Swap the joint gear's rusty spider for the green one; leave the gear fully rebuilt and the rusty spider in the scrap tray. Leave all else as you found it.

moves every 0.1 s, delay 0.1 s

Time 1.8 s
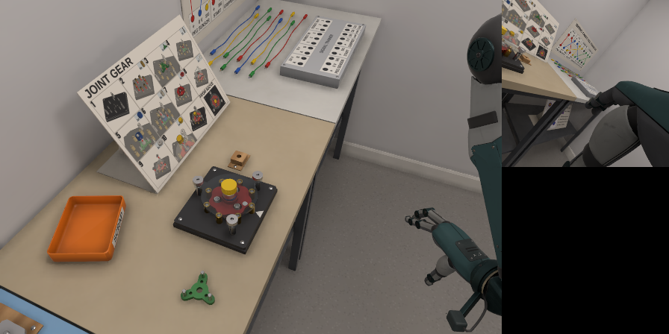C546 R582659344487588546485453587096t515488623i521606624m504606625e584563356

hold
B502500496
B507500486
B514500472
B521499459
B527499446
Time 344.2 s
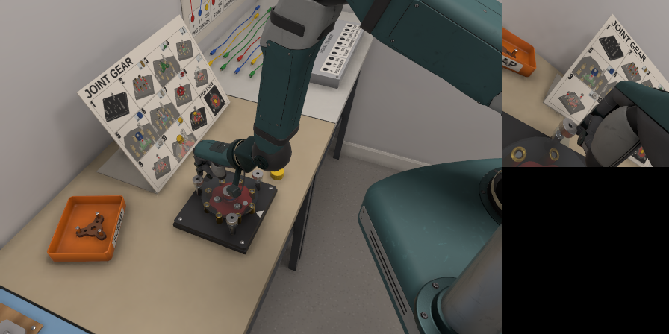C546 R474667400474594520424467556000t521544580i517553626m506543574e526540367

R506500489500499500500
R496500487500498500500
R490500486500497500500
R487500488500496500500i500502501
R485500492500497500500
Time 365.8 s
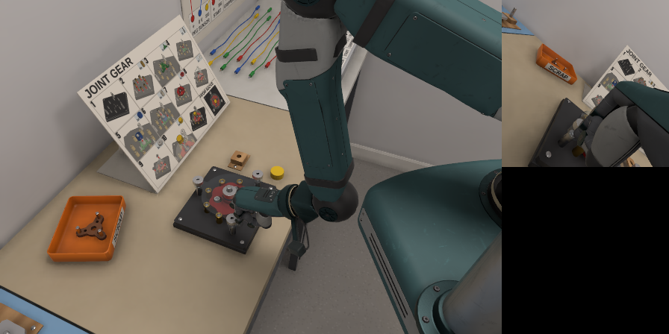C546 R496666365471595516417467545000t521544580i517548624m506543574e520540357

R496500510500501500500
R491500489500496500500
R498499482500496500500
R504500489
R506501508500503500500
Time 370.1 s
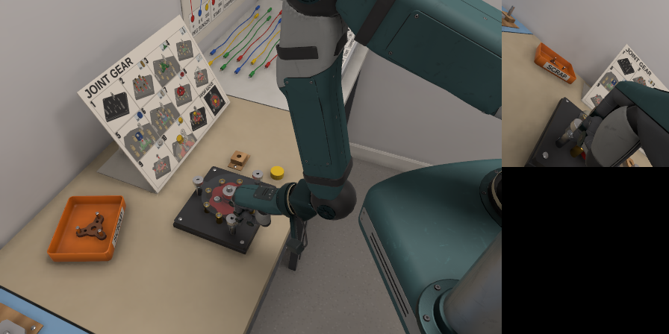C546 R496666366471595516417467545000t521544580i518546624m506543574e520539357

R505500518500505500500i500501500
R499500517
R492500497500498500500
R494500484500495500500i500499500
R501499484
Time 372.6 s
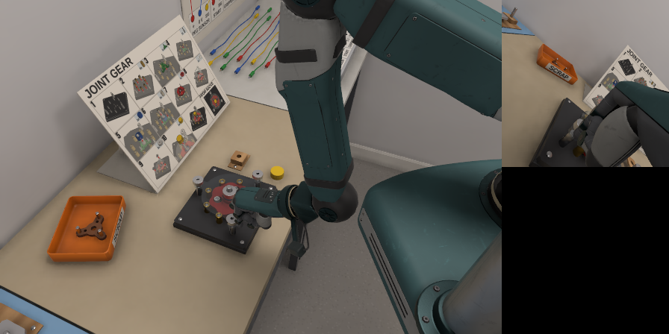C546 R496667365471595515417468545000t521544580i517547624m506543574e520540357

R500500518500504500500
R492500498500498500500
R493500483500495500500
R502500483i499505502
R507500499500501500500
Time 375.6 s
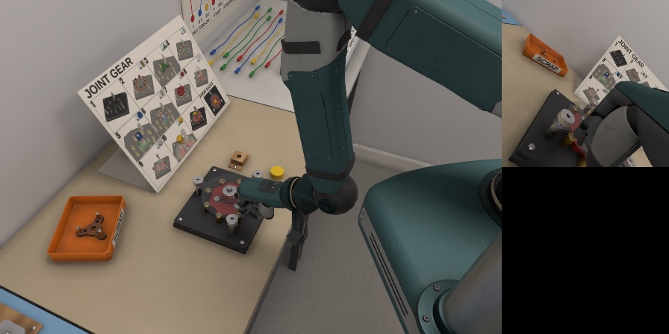C546 R498667372472594517420467550000t521544580i517548625m506543574e522540361

hold
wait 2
R499500499
R497500497500499500500
R493500488500496500500
R491499479500494500500
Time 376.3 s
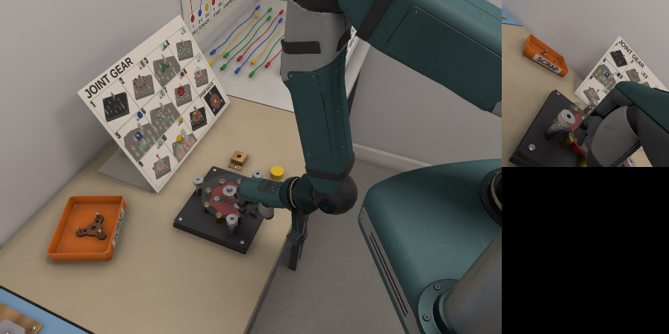C546 R498667372472595517420467550000t521544580i517548625m506543574e522540361

R498499480500495500500
R503500488500498500500
R506501508500503500500
R503500522500506500500
R496500509500502500500
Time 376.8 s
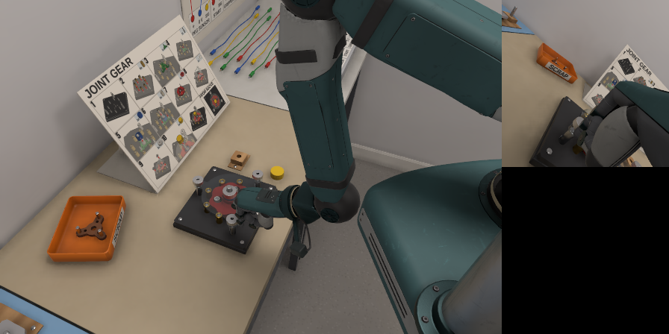C546 R497667366472595516418467546000t521544580i517548625m506543574e520540358

R491500488500496500500
R498500482
R504500489
R506501509500503500500
R503500522500505500500
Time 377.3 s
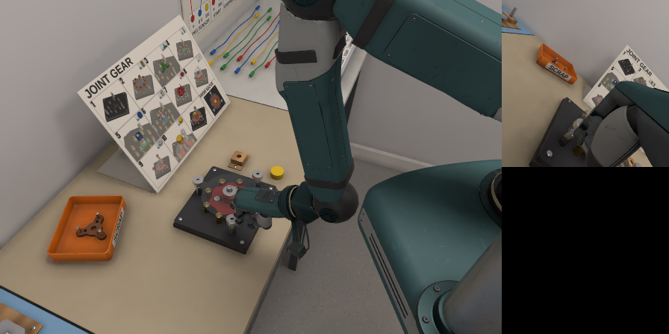C546 R497667365471595516417467545000t521544580i517548625m506543574e520540357

R496500509500501500500
R492500488500496500500
R498500482500496500500
R503500489
R506500508500503500500
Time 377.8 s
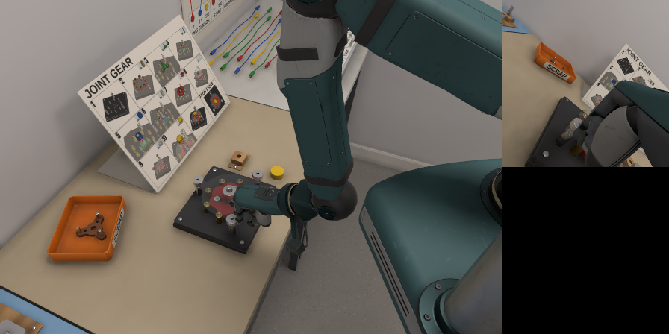C546 R496667366471594516417467545000t521544580i517547624m506543574e520540357

R503500522500505500500
R496500509500501500500
R492500488500496500500
R498500482500496500500
R504500489
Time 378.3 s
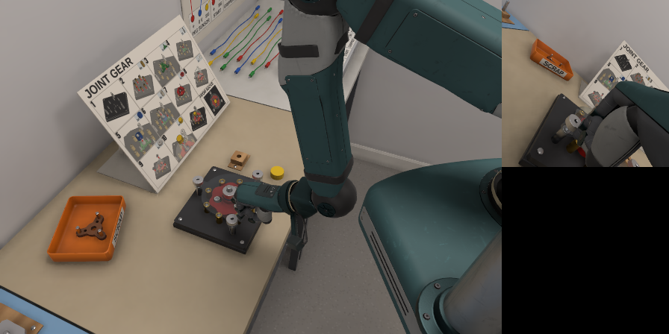C546 R496667368472595516418467547000t521544580i518545623m506543574e520540358

R506500508500503500500
R503500522500505500500
R496500510500502500500
R491500489500496500500
R498499482
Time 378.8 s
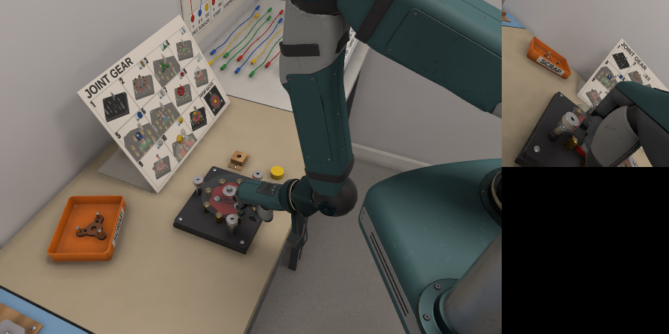C546 R497667370472595516419467548000t521544580i517548625m506543574e521540359

R504500488
R506501508500503500500
R503500522500505500500
R496500509500501500500
R491500488500496500500
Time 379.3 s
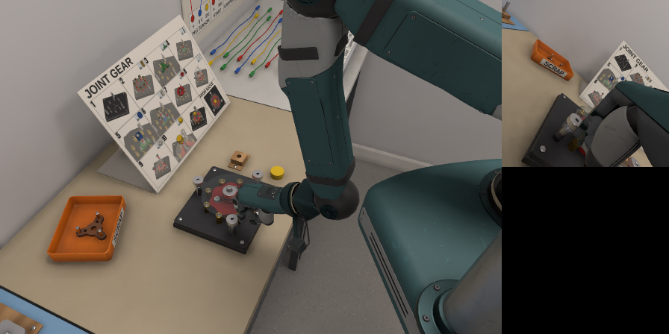C546 R497667369472594517419467548000t521544580i517548625m506543574e521540360

R498500482500496500500
R504500489
R506500508500503500500
R503500522500505500500
R496500510500501500500
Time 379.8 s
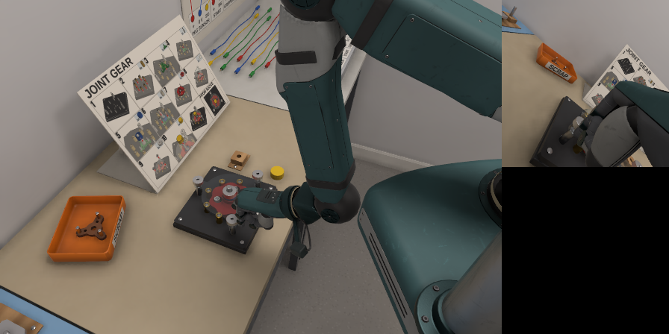C546 R497667366471594516418467547000t521544580i517548625m506543574e520541358

R491500489500496500500
R498499482500496500500
R504500488
R506501508500503500500
R503500522500505500500
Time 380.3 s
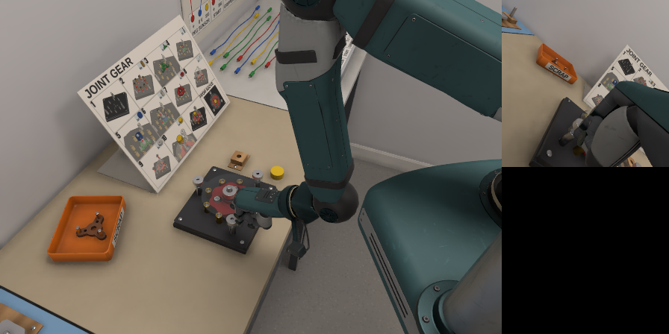C546 R497667365471595516417467545000t521544580i517548625m506543574e519540357

R496500509500501500500
R491500488500496500500
R498500482500496500500
R504500489
R508500509500503500500
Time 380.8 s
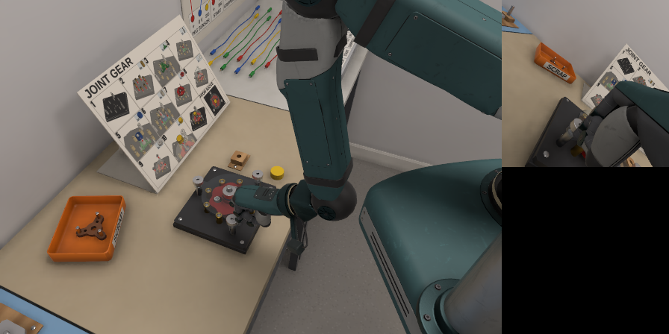C546 R496667366471594516417467545000t521544580i517547624m506543574e520540357

R506500526500507500500
R503500522
hold
R500500501
hold
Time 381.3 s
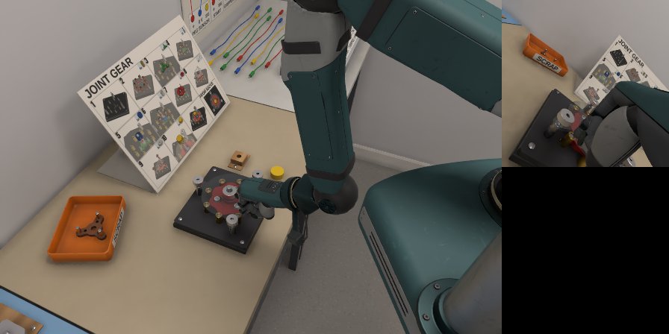C546 R498667372472595517420467550000t521544580i517548625m506543574e522540361

hold
R499500500
R497500497500499500500
R493499488500496500500
R491499480500494500500
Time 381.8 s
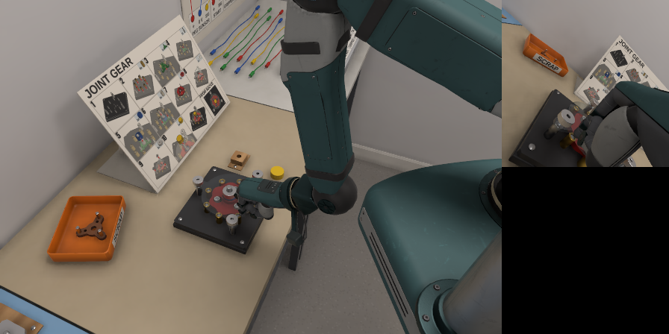C546 R498667372472595517420467550000t521544580i517548625m506543574e522540361

R498500480500495500500
R504501488500498500500
R506501508500503500500
R502500522500506500500
R496500510500502500500
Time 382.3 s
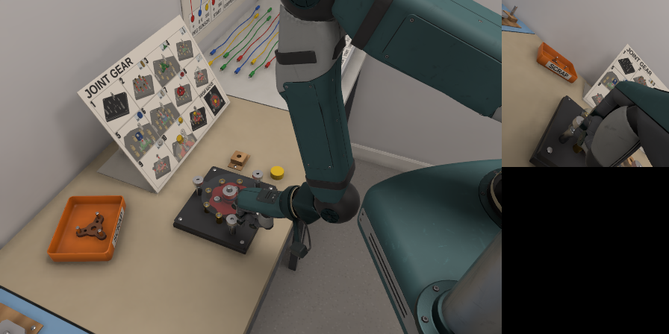C546 R497667367472595516418467546000t521544580i517548625m506543574e520541358

R492500489500496500500
R498499481
R503500488
R506501508500503500500
R503500522500505500500
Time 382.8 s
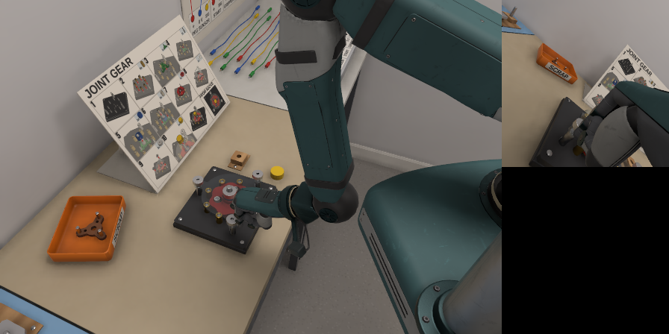C546 R497667365471595516417467545000t521544580i517548625m506543574e519541357

R496499510500502500500
R491500489500496500500
R498500482
R503500487
R505501507500503500500
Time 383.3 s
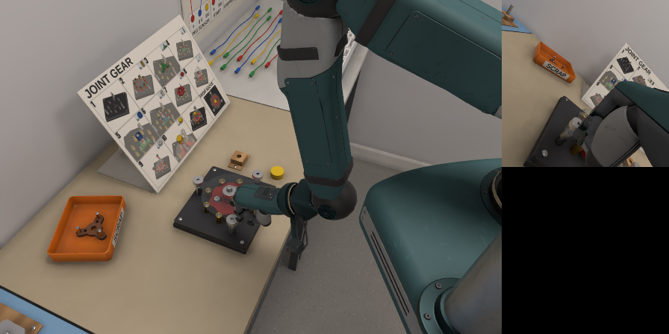C546 R496667366471594516417467546000t521544580i517547624m506543574e520540357

R503500522500505500500
R496500510500501500500
R492500489500496500500
R498500482500496500500
R502500485i500501500
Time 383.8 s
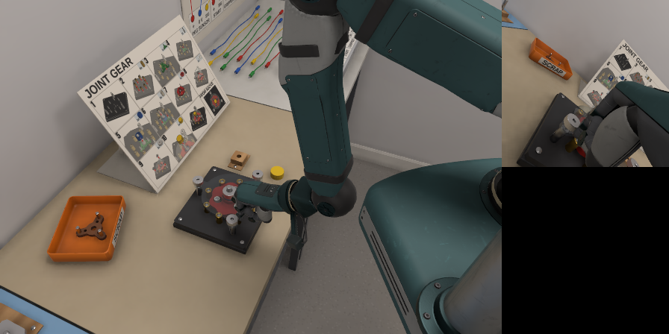C546 R497667369472595516418467547000t521544580i517547624m506543574e521540359

R503500504500502499500
R502500522500505500500
R497500511500502500500i500499500
R492500489500496500500i500498500
R497499481i500499500
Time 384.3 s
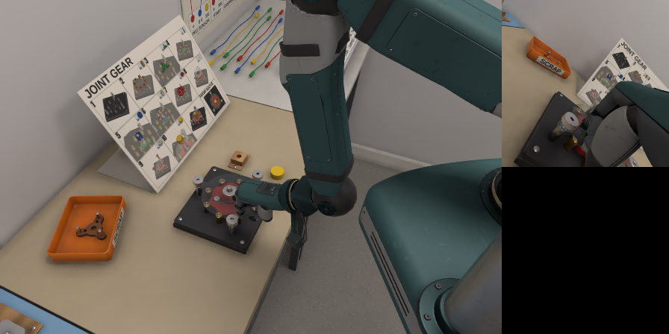C546 R497667370472595516419467548000t521544580i517548624m506543574e521540359

R502497481500497500500i500499500
R501490483
R500481487
R507482497500500501500i500499500
R508491503500501501500
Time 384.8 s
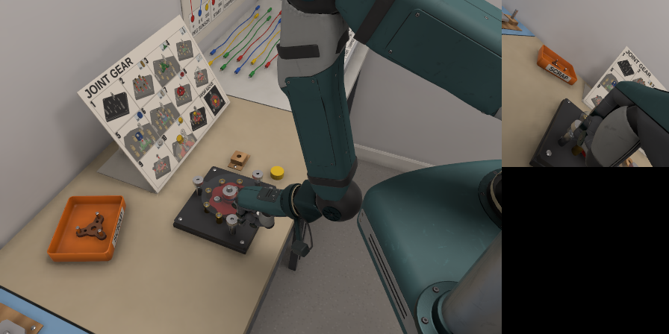C546 R497664363472595515417468545000t521544580i517547624m506543574e521537356

R504498503500501500500
hold
hold
hold
R503498509500502500500
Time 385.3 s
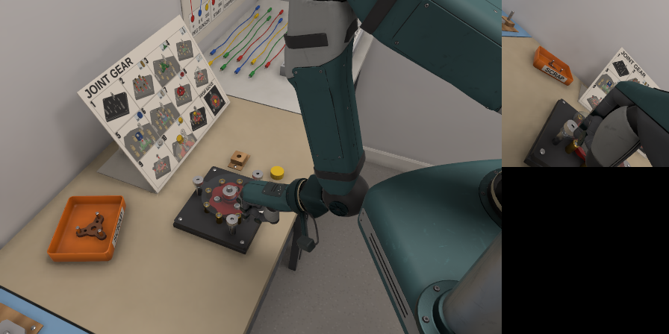C546 R500661364472595516417468546000t521544580i517548624m506543574e522535357

R506496518500505500500
R510494530500509500500
R514494539500511500500
R516495544500512500500
R517496546500513500500
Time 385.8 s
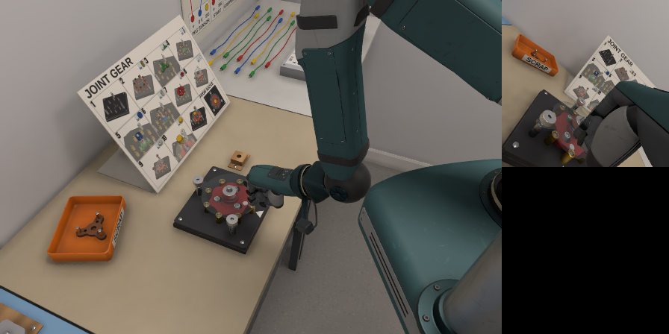C546 R504659376474595519423468555000t521544580i517548624m506543574e528532363

R517500546500512500500
R517504545501511500500
R514510537501509500500
R511515527500507500500
R507516516
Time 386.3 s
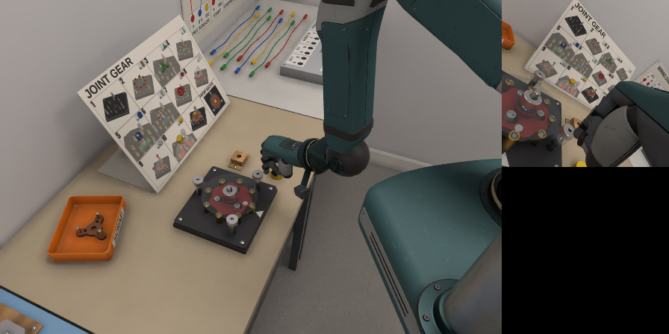C546 R512661398478594524436467570000t521544580i517548624m506543574e538532375

R504513507
R502508502
R501503501500500500500
hold
hold
